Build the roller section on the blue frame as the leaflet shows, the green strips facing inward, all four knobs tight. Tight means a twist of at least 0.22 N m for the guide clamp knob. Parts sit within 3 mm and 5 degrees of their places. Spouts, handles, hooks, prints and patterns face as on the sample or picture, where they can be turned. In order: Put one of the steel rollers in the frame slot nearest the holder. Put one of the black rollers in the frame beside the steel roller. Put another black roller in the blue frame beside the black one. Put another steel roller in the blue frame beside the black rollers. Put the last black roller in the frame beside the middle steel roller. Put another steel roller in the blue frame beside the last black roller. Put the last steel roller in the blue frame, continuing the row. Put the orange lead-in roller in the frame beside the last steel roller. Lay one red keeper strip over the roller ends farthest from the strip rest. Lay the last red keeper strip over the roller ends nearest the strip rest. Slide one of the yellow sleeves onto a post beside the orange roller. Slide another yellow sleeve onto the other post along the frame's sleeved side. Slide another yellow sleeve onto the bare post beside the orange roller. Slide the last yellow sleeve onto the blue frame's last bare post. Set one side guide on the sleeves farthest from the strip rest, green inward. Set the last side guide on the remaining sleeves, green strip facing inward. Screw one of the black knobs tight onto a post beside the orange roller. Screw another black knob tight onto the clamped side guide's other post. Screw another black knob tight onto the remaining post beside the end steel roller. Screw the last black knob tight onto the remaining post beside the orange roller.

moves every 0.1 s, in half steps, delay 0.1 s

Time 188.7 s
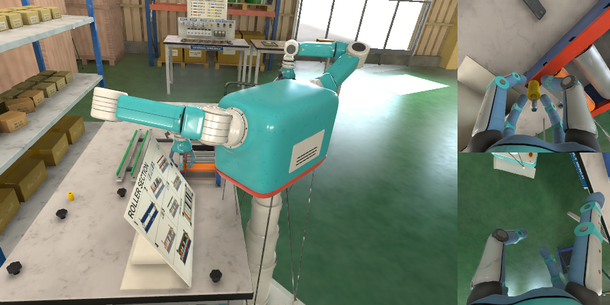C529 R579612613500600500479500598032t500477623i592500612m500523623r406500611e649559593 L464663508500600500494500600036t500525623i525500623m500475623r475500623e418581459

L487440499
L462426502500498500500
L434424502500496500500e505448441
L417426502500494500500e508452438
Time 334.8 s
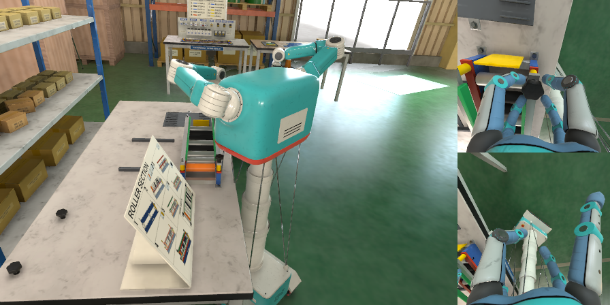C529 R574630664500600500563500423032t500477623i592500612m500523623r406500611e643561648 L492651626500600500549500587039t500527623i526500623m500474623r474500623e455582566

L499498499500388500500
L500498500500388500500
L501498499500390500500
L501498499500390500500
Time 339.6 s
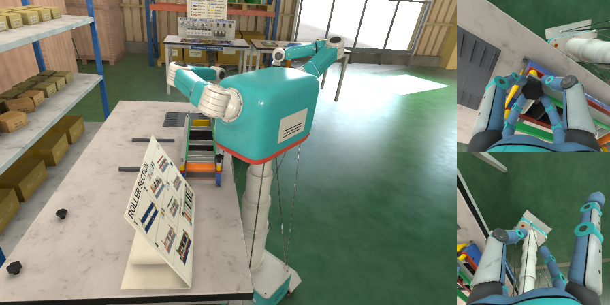C529 R574630664500600500563500423032t500477623i592500612m500523623r406500611e643561648 L492651626500600500600500494036t500525623i524500622m500476622r475500623e454585566

L500496500500388500500
L500496500500390500500
L501498499500390500500
L501498499500390500500t500501500i501500500m500499500
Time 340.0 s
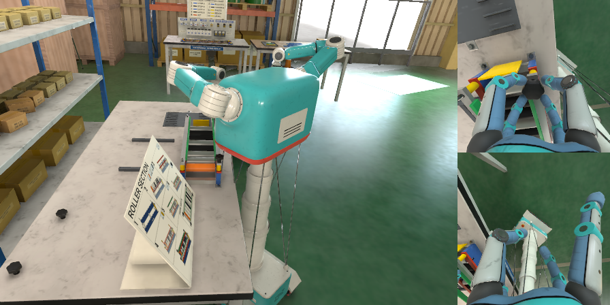C529 R574630664500600500563500423032t500477623i592500612m500523623r406500611e643561648 L492651626500600500573500568036t500525623i524500622m500476622r475500623e454584566

L501498499500388500500r499500500e504486501
L501498499500388500500
L501496499500390500500t500501500i501500500m500499500
L501498499500390500500
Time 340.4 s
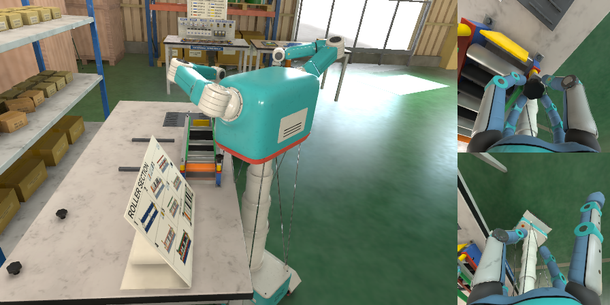C529 R574630664500600500563500423032t500477623i592500612m500523623r406500611e643560649 L492651626500600500500500600037t500526623i525500622m500475622r474500623e455581566

L500498500500388500500r499500500
L500498500500388500500m500499500
L501496499500390500500i501500500
L501496499500390500500
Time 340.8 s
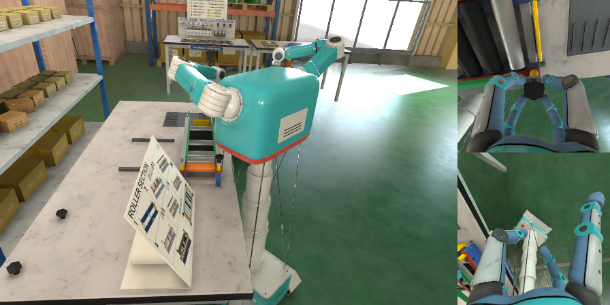C529 R574630664500600500563500423032t500477623i592500612m500523623r406500611e643560649 L492651626500600500427500568039t500526623i526500622m500474622r474500623e456579566

L501498499500388500500
L500498500500390500500t500496500i497500500m500503500r503500500
L501498499500390500500r504500500
L501498499500398500500t500496500
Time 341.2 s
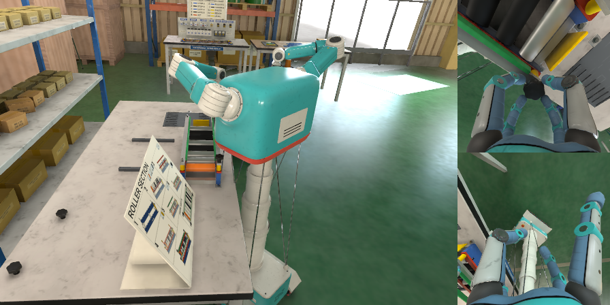C529 R574630664500600500563500423032t500477623i592500612m500523623r406500611e643560649 L492651626500600500400500494036t500525623i525500623m500475623r474500623e457577567

L501496499500438500500t500496500i496500500m500504500r504500500
L501496499500488500500t500501500r504500500
L501498499500546500500t500501500i496500501m500504501r499500500
L501498499500590500500t500498499i499500500m500501500r502500499
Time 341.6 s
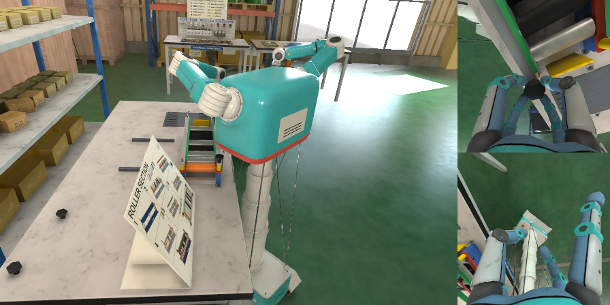C529 R574630664500600500563500423032t500477623i592500612m500523623r406500611e643560649 L492651626499600500407500464032t500524623i522500623m500478623r477500623e457575567

L501498499500608500500t500490497i491500496m500509496r511500496
L500496500500610500500t500484494i482500491m500517491r520500491
L500496500500610500500t500487494i484500492m500516492r518500492
L501496499500612500500m500515493
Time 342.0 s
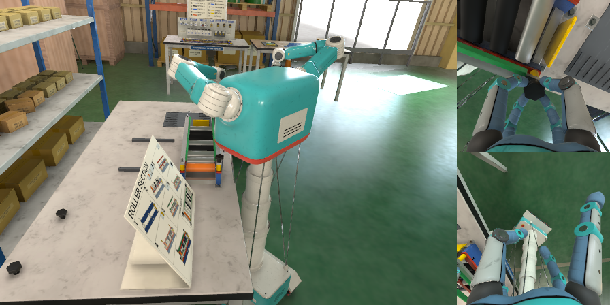C529 R574630664500600500563500423032t500477623i592500612m500523623r406500611e643560649 L492651626500600500408500540028t500522623i520500622m500480622r479500623e456578567

L501496499500612500500t500488495r516500493
L503496500500610500500
L503496500500610500500
L503496500500612500500t500487494i484500492m500516492r517500492
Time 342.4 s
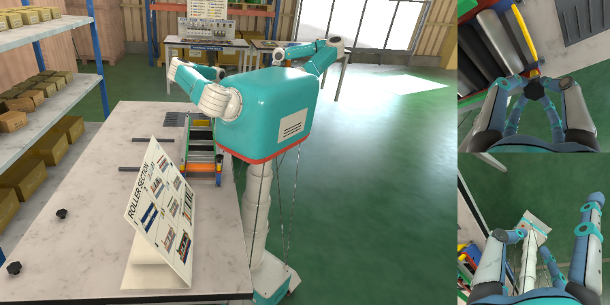C529 R574630664500600500563500423032t500477623i592500612m500523623r406500611e643560649 L492651626500600500466500594028t500522623i520500622m500480622r479500623e455580566

L503496500500612500500t500486493i481500490m500518491r519500490
L503496500501612499500t500484492i479499489m500520489r521499489
L504494499501612499500t500483492i478499488m501521488r522499488
L504494499500610500500i478499488m501521488r522499488
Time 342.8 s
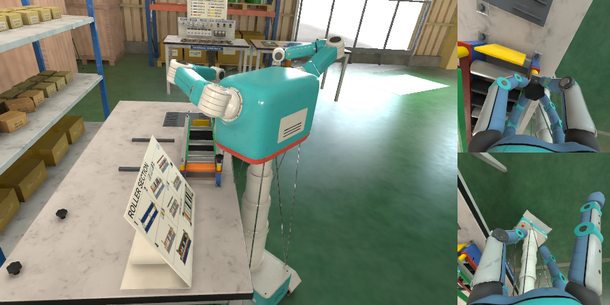C529 R574630664500600500563500423032t500477623i592500612m500523623r406500611e643560649 L491651626500600500545500589027t500521623i520500622m500480622r479500622e455583566

L504494499501610501500i478499488m501521489r522499488
L504494499500612500500
L504494499500612500500
L504494499500612500500
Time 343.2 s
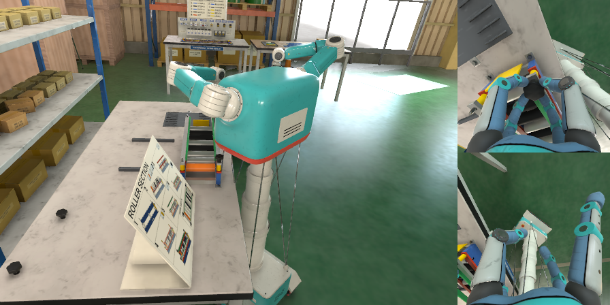C529 R574630664500600500563500423032t500477623i592500612m500523623r406500611e643560649 L491651626500600500596500528027t500521623i520500622m500480622r479500622e454584566

L504494499500612500500
L504494499500612500500
L504494496500610500500i478499488m501521488r522499488
L504494496500604500500i479499488m501521488r522499488
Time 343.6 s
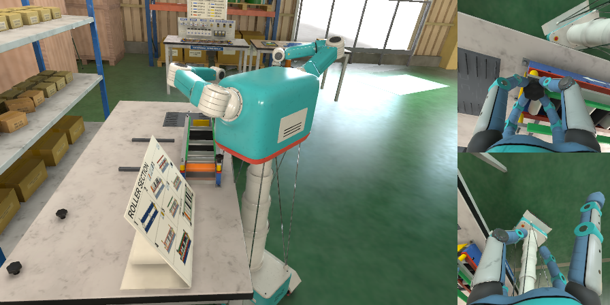C529 R574630664500600500563500423032t500477623i592500612m500523623r406500611e643560649 L491651626500600500586500449027t500521623i520500622m500480622r479500622e454586566

L503494497500566500500i478498488m501521488r522498488
L503494497500524500500i479498488m501521488r522498488
Li479498489m501521489r522498489
Li479498489m502521489r522498488
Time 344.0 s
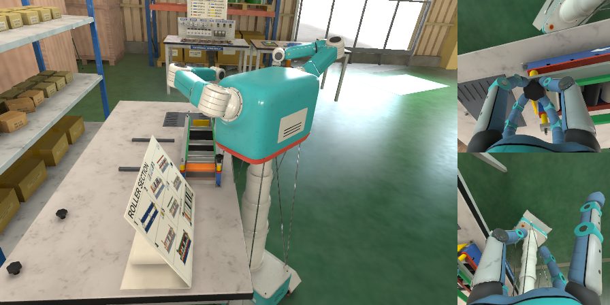C529 R574630664500600500563500423032t500477623i592500612m500523623r406500611e643560649 L492651626500600500560500420027t500521623i520500622m500480622r479500622e454586566

Lt500487494i483499492m501516492r517499492
Lt500496498i494499498m500506498r506499498
L503494497501496501500t500501500i501500500m500499500r499500500
L503496497500494500500t500502500i502500500m500498500r498500500
L503496497500488500500t500503500i503500500m500497500r497500500
L503498497500452500500
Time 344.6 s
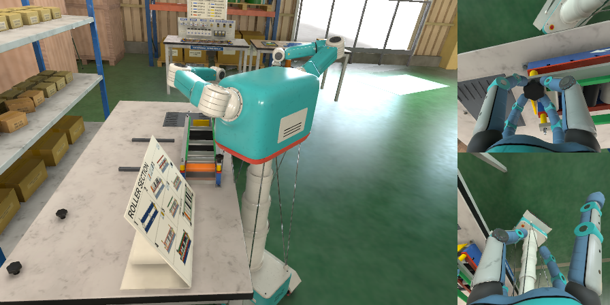C529 R574630664500600500563500423032t500477623i592500612m500523623r406500611e643560649 L492651626500600500562500422032t500523623i522500623m500477623r477500623e454586566

L500498497500414500500t500502500
L499498499500396500500
L500498497500394500500m500500499
L501498499500392500500i501500500
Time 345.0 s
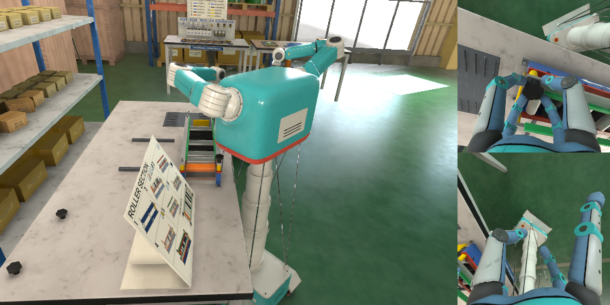C529 R574630664500600500563500423032t500477623i592500612m500523623r406500611e643560649 L492651626500600500596500472036t500525623i524500623m500476623r475500623e454585566

L501496499500392500500t500501500i502500500m500499500r499500500
L501496499500392500500
L500498500500392500500m500498501
L500498500500392500500i501500500r499500500
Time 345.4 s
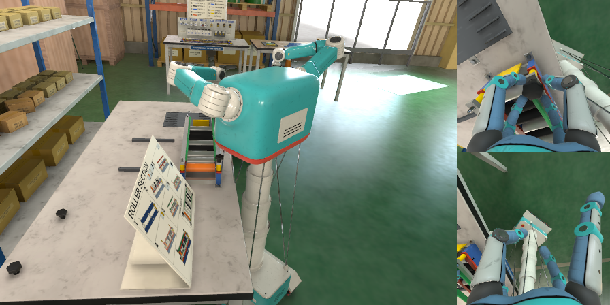C529 R574630664500600500563500423032t500477623i592500612m500523623r406500611e643560649 L492651626500600500587500549037t500526623i525500623m500475622r474500623e454584566

L501498499500392500500
L501498499500392500500
L501498499500392500500
L501496499500394500500
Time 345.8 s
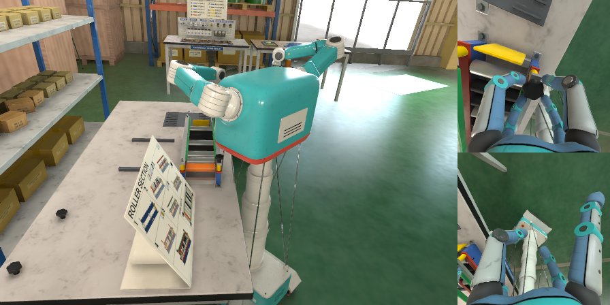C529 R574630664500600500563500423032t500477623i592500612m500523623r406500611e643560649 L492651626500600500526500596039t500526623i526500623m500474623r474500623e455583566

L501496499500394500500e506484503
L500498500500392500500
L500498500500392500500
L501498499500392500500
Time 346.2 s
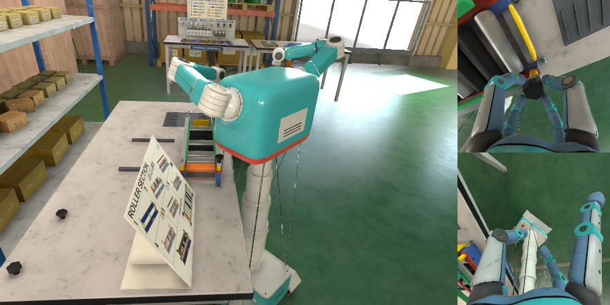C529 R574630664500600500563500423032t500477623i592500612m500523623r406500611e643560649 L492651626500600500450500587039t500526623i526500623m500474623r474500623e455580566

L501496499500392500500
L501496499500392500500
L501498499500392500500
L501498499500394500500
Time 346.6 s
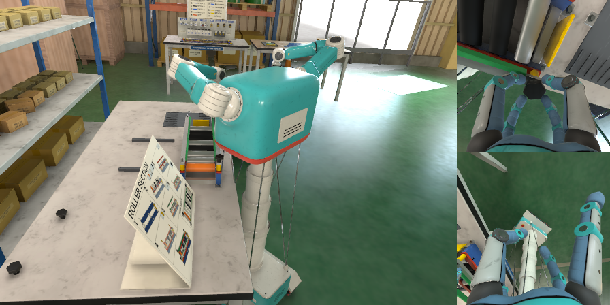C529 R574630664500600500563500423032t500477623i592500612m500523623r406500611e643560649 L492651626500600500403500525039t500526623i526500623m500474623r474500623e456578566

L501498499500394500500t500496500i496500500m500504500r504500500
L501498499500392500500r505500500
L501496499500400500500t500496500i496500500m500505500
L501498499500440500500t500501500i496500500m500505500r505500500
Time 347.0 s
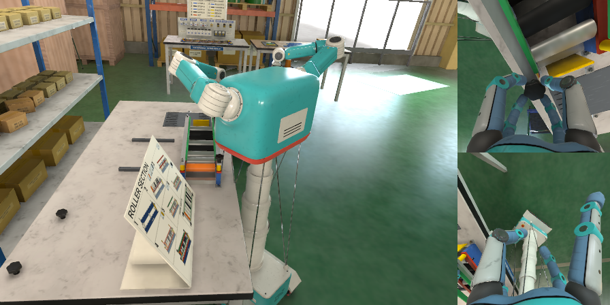C529 R574630664500600500563500423032t500477623i592500612m500523623r406500611e643560649 L492651626500600500414500449033t500523623i523500623m500477623r476500623e457575567

L501498499500492500500t500499500i499500500m500501500r502500500
L501498499500546500500t500494498i493500497m500507497r509500497
L501498499500588500500t500489496i487500494m500513494r515500493
L501498499500608500500i487500494m500514494r516500493
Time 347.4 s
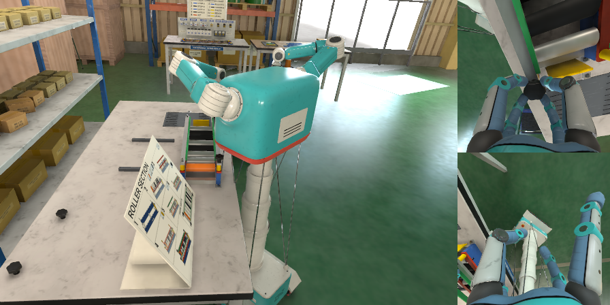C529 R574630664500600500563500423032t500477623i592500612m500523623r406500611e643560649 L492651626500600500411500455030t500522623i521500622m500479623r478500623e458575567

L501496499500610500500t500489495i485500493m500516493r517500492
L501496499500610500500m500515493
L501496499500612500500
L503496500500612500500
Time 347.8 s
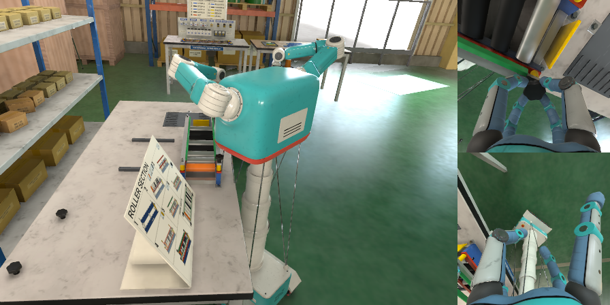C529 R574630664500600500563500423032t500477623i592500612m500523623r406500611e643560649 L492651626500600500406500534028t500521623i520500622m500480622r478500623e456578566

L503496500500612500500
L503496500500612500500t500488495i484500493m500516492r517500492
L503496500500612500500t500487494i482500491m500518491r520500490
L503496500500610500500t500485493i480500490m500521489r522500489
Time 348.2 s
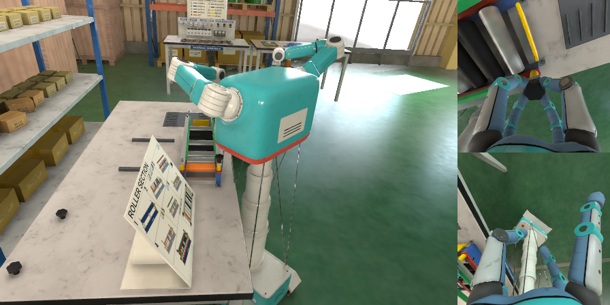C529 R574630664500600500563500423032t500477623i592500612m500523623r406500611e643560649 L491651626500600500461500592028t500521623i520500622m500480622r479500623e455580566

L504496499501610499500t500484492i479500489m500522488r523500488
L504494499501612499500
L504494499500612500500r522500488
L504496499501610501500
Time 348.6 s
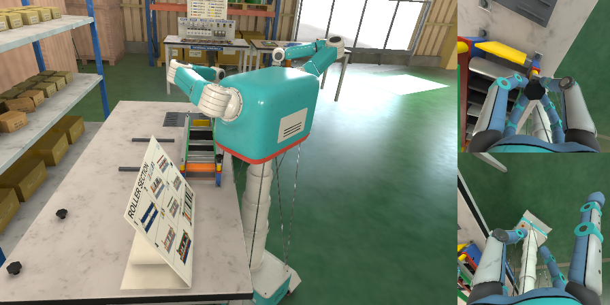C529 R574630664500600500563500423032t500477623i592500612m500523623r406500611e643560649 L491651626500600500540500592027t500521622i520500622m500480622r479500623e454583566

L504494499501610501500
L504494499500612500500
L504494499500612500500
L503494497500612500500
